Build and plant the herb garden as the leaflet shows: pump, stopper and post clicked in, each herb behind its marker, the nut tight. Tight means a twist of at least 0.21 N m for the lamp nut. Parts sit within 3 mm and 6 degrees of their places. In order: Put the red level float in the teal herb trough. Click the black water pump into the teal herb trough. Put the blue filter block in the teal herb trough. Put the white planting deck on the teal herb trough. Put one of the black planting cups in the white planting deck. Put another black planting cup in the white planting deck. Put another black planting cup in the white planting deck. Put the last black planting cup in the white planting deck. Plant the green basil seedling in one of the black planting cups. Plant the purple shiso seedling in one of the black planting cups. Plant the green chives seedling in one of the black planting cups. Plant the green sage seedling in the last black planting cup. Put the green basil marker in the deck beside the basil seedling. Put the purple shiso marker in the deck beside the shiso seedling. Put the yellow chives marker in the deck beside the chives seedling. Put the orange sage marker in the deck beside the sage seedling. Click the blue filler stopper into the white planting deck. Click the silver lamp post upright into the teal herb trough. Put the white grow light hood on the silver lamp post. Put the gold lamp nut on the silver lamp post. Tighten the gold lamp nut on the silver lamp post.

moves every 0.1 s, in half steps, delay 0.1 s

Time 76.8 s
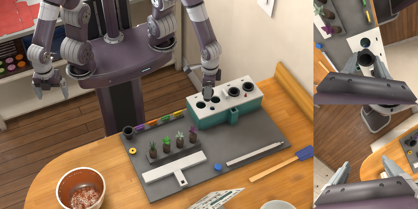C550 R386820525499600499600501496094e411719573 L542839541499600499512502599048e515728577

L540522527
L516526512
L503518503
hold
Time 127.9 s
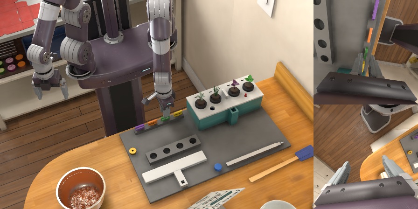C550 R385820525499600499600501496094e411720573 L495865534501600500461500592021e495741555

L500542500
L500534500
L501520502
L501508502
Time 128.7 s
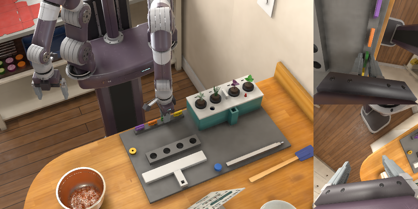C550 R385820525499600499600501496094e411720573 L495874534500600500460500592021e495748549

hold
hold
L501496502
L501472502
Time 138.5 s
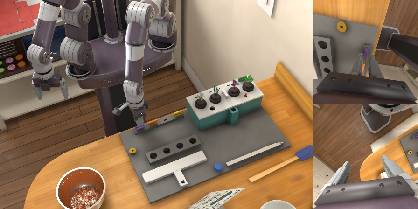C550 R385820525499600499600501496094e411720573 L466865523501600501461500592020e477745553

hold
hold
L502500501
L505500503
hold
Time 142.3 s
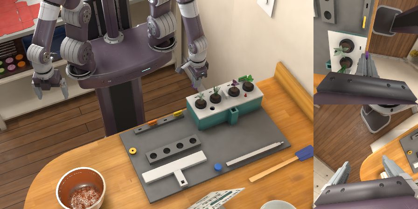C550 R386820525499600499600500496094e411720573 L532845556499600499461501592005e511727584

L609484529503500497500
L608486525
L597498522
L579512516
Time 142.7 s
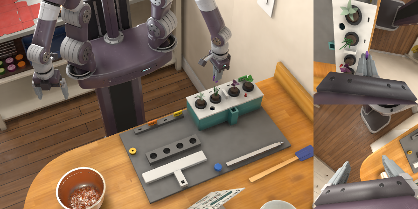C550 R386820525499600499600501496094e411720573 L555841562499600499461501592005e520728587

L546528511
L518536506
L504524501
L500508500
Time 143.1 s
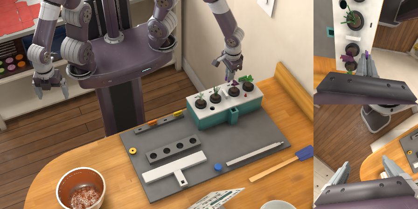C550 R386820525499600499600501496094e411720573 L566846565500600500461500592005e530733585

hold
hold
hold
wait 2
L498498501
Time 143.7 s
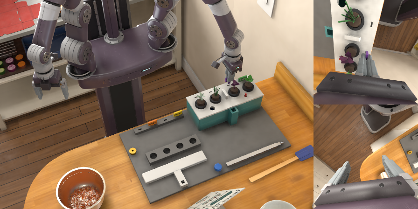C550 R386820525499600499600501496094e411720573 L566848565501600500461500592005e530733584

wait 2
L498500501
L496502499499500502500
L496506499499500504500
L498508501499500504500
L498508501
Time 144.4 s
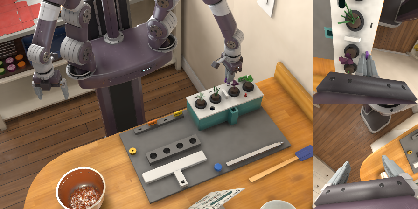C550 R386820525499600499600501496094e411720573 L566848564499600500461500592005e531734584

L498508501
L498510501
L498510501
L500508500
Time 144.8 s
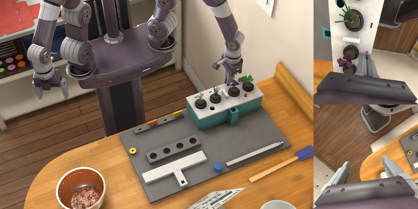C550 R386820525499600499600501496094e411720573 L565851565498600499461500592005e533735584

L500498500
hold
hold
hold
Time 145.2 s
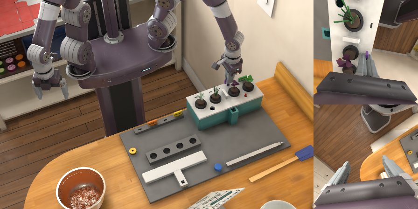C550 R386820525499600499600501496094e411720573 L565851565498600499461500592005e533735584

hold
hold
L498486501
L498472501
L498468501
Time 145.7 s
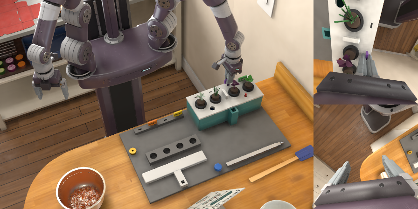C550 R386820525499600499600501496094e411720573 L565850564498600499461500592005e532734584

L499472502
L498482501
hold
L500500500
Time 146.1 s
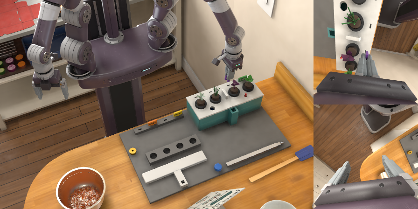C550 R386820525499600499600501496094e411720573 L565844565498600499461500592005e529732586

hold
hold
L500502500
L502506501
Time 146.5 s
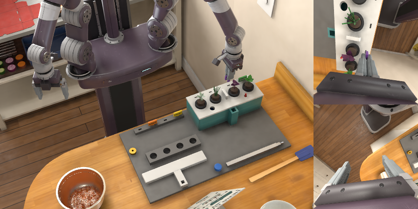C550 R386820525499600499600501496094e411720573 L565844565498600499461500592005e529732586

L502510501
L500510500
L500510500
L498510501
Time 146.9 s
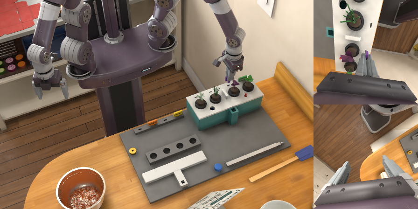C550 R386820525499600499600501496094e411720573 L566846565498600499461500592005e530733585

L498510501
L498510501
L500510500
L500508500
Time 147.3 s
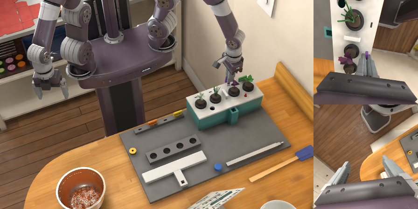C550 R386820525499600499600501496094e411720573 L566849565498600499461500592005e532734584

L498508501
L498510501
L498510501
L498510501
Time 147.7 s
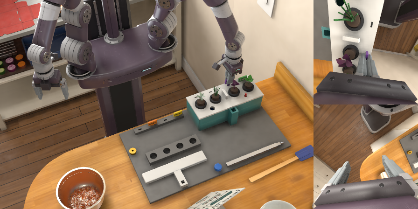C550 R386820525499600499600501496094e411720573 L566851565498600499461500592005e533735584

L498510501
L498510501
L498510499
L498510499
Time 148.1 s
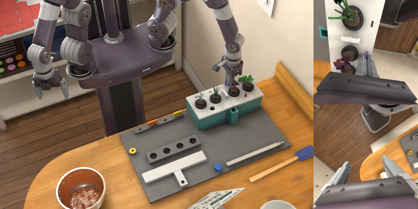C550 R386820525499600499600501496094e411720573 L566854565498600499461500592005e535737583

L498510501
L498510501
hold
L498498501
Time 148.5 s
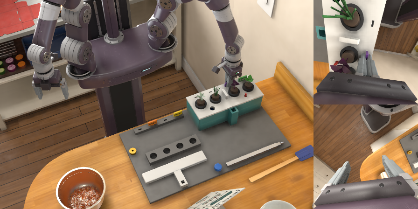C550 R386820525499600499600501496094e411720573 L566856565498600499461500592005e536738582

hold
hold
hold
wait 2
L498498501500500500510
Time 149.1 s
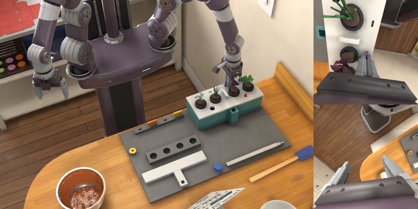C550 R386820525499600499600501496094e411720573 L566856565498600499461500592005e536738582

hold
hold
hold
L500486500
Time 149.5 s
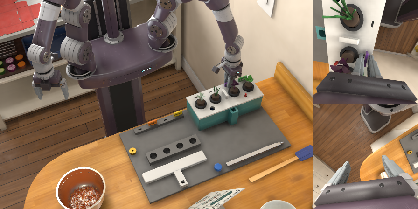C550 R386820525499600499600501496094e411720573 L566856565498600499461500592015e536738582

L500458500
L492432500
L479414499
L462422498500500500505
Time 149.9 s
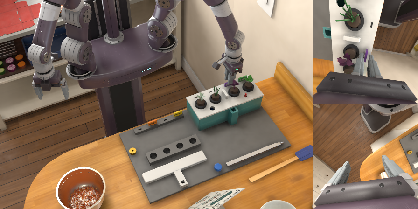C550 R386820525499600499600501496094e411720573 L566848565498600499461500592015e530733585

L443452496
L424488493
L409516491502500499500
L401530485
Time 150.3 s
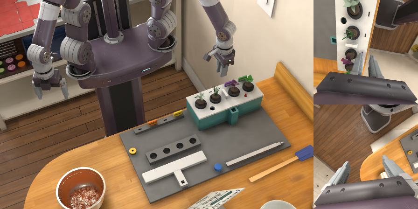C550 R386820525499600499600501496094e411720573 L554837564499600499461501592020e517726589

L398536475
L402536466
L406536457498500501500
L411536445
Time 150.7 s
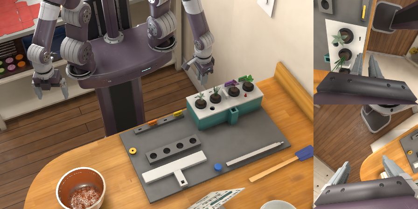C550 R386820525499600499600501496094e411720573 L533844559500600500461500592020e511726585

L415536438
L424542437499500502500
L435550443
L451556457
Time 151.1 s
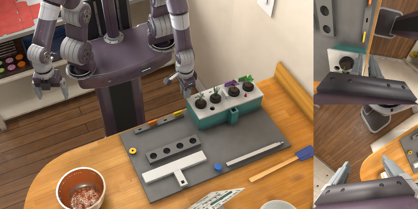C550 R386820525499600499600501496094e411720573 L516853546501600501461500592020e506731573

L471556477
L487544491
L496522499498500501500
hold
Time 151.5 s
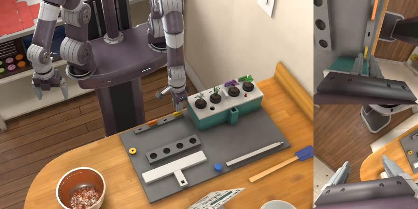C550 R385820525499600499600501496094e411720573 L509864540501600501461500592020e504740560

hold
hold
L500522500
L500542500500498500500
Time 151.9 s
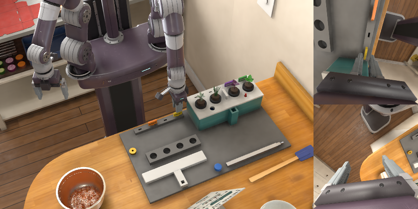C550 R385820525499600499600501496094e411720573 L508865540501600500461500592020e504740560

L501542502
L502530499498498501500
L501518502
L501508502
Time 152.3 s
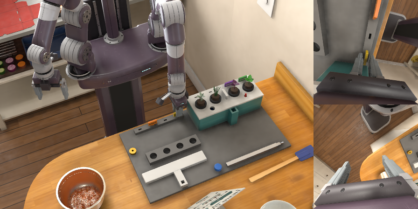C550 R386820525499600499600501496094e411720573 L508873540501600500460500592020e506747554

L501502502
hold
hold
L501500502500500500479
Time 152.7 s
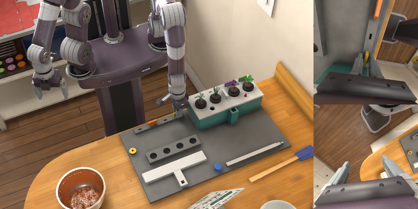C550 R386820525499600499600501496094e411720573 L509874540501600500460501592020e506748554

hold
hold
L498498501
L498494501
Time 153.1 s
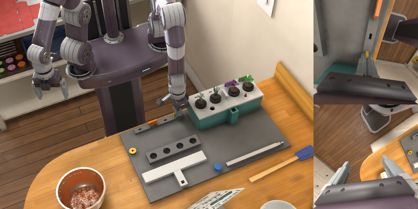C550 R386820525499600499600501496094e411720573 L509874540501600500460501592005e506748553

L501472502
L501444502
L503420505
L507406511
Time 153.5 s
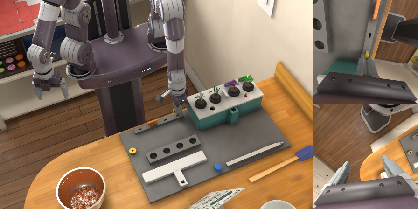C550 R386820525499600499600501496094e411720573 L509866540501600499460501592005e505743558

L515414519
L526430528
L542452543
L557468553
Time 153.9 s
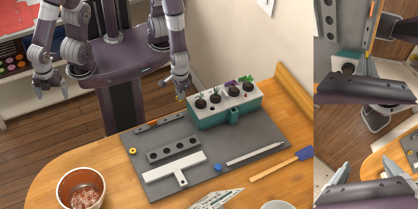C550 R385820525499600499600501496094e411720573 L513849545500600499460501592005e503730574

L574476553
L587474547
L595474531503502497500
L595478516
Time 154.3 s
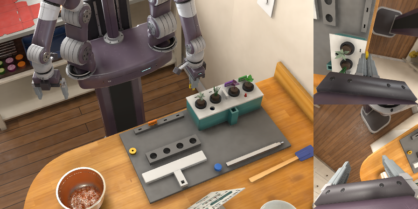C550 R386820525499600499600501496094e411720573 L529843555499600498460501592005e508726584

L582492505
L563510502
L535528501
L513536501
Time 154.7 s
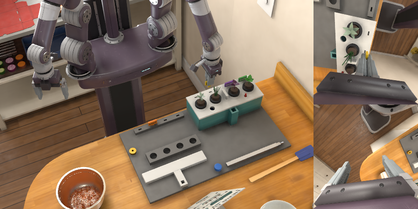C550 R386820525499600499600501496094e411720573 L544843556500600500461500592005e515727584

L502524499
L500508500
hold
hold
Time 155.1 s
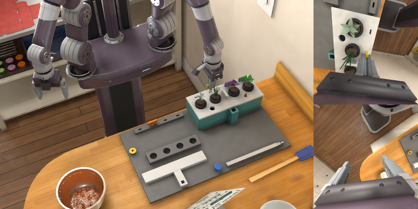C550 R386820525499600499600501496094e411720573 L545848556501600500461500592005e519730581

hold
L498504501
L498508501
L499508502
L501508502
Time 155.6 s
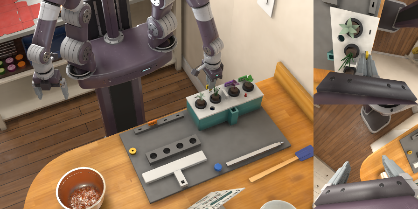C550 R386820525499600499600501496094e411720573 L545849556501600500461500592005e520731580

L500510500
L500510500
L500510500
L500510500
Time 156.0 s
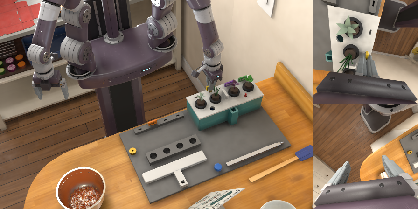C550 R386820525499600499600501496094e411720573 L545851556501600500461500592005e521732579

L498510501
L498508501
L498508501
L500510500
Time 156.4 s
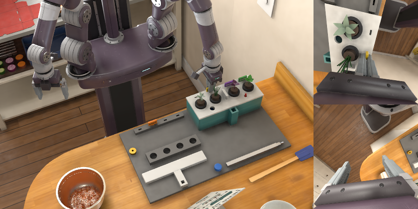C550 R386820525499600499600501496094e411720573 L545853556501600500461500592005e522733578

L500510500
L500510500
L501508502
L499508502
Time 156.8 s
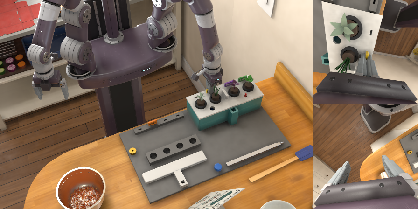C550 R386820525499600499600501496094e411720573 L545856556501600500461500592005e524735576

hold
L500500500
hold
L500500500
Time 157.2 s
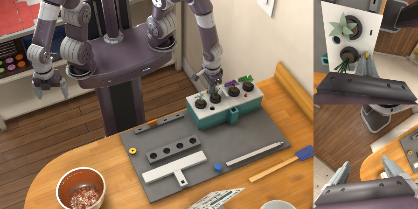C550 R386820525499600499600501496094e411720573 L545856556501600500461501592005e524735576

hold
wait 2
L501500502500500500510
hold
hold
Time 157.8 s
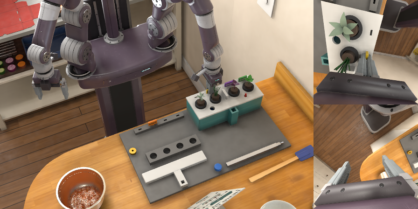C550 R386820525499600499600501496094e411720573 L545856556501600500461500592015e524735576

L498498501
L498496501
L498478501
L498452501
L490428501
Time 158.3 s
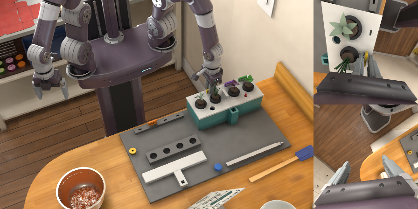C550 R386820525499600499600501496094e411720573 L545854556501600500461501592015e523734577

L479414499502500499505
L464430497
L447460495501500502500
L430496492
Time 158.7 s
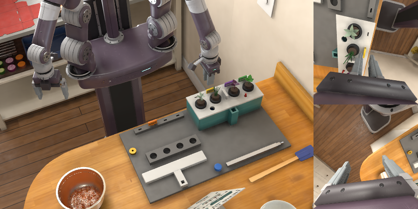C550 R386820525499600499600501496094e411720573 L541839556502600500461501592020e511725586

L416522489
L409536485501502502500
L406538481
L407538475
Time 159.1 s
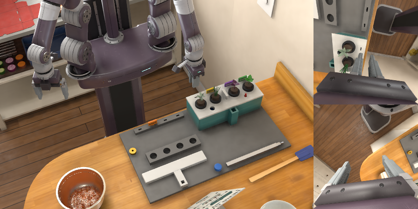C550 R386820525499600499600501496094e411720573 L524841553502600501461500592020e505725586

L409538468
L411538461
L414538455
L418538447
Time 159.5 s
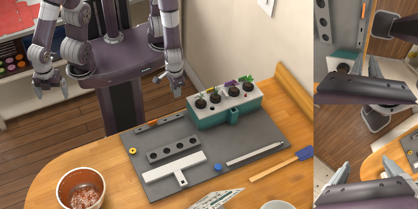C550 R385820525499600499600501496094e411720573 L505850547502600501462500592020e499729576

L423538444
L427538443
L432538446
L450536459
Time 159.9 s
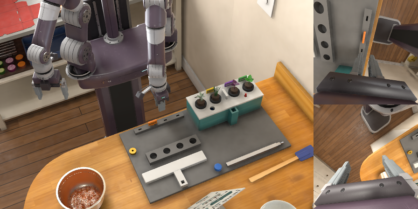C550 R385820525499600499600501496094e411720573 L488858535502600501462500592020e490736563

L471532477
L487520491
hold
hold
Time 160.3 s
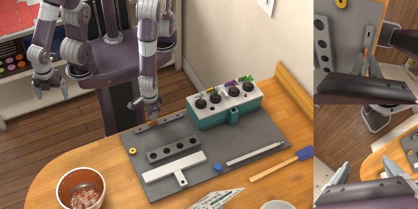C550 R385820524499600499600501496094e411720573 L481864529501600501462500592020e486743556

hold
hold
hold
L502520499
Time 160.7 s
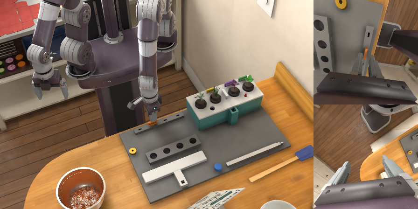C550 R385820525499600499600501496094e411720573 L480865529501600500462500592020e486743556

L502540499
L502542501
L502532501
L501520502499498502500
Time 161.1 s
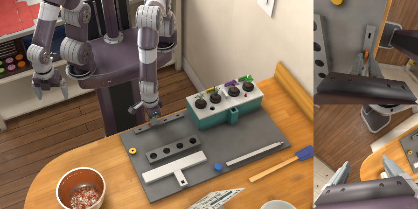C550 R385820525499600499600501496094e411720573 L481872529501600501462500592020e485748551

L501510502
hold
hold
L501498502500500500479
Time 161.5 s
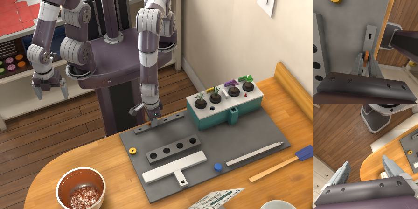C550 R385820525499600499600501496094e411720573 L481874529500600500461500592020e485750549

hold
hold
hold
L502496499
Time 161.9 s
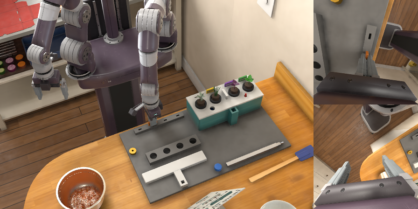C550 R385820525499600499600501496094e411720573 L481874529500600500461500592005e485750550

L502480501
L505462503
L522454513
L543452522
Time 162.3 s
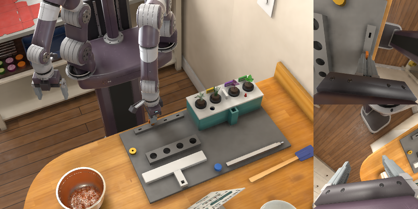C550 R385820525499600499600501496094e411720573 L482869529500600500461500592005e486747552

L565452528
L580450535
L584448538
L585450540501502498500
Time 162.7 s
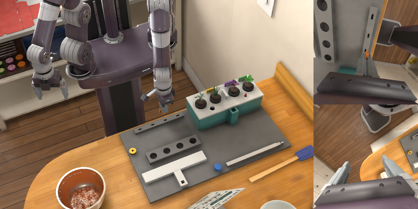C550 R385820525499600499600501496094e411720573 L496858535499600500461500592005e495737561

L587452541
L587454539
L587458539
L584464538
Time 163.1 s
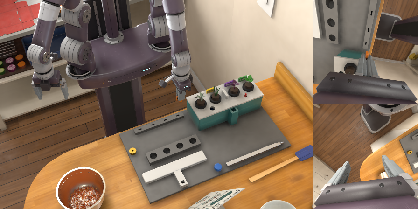C550 R385820525499600499600501496094e411720573 L514848543499600499462500592005e504730574

L573478533
L559492526
L535512516
L514526505
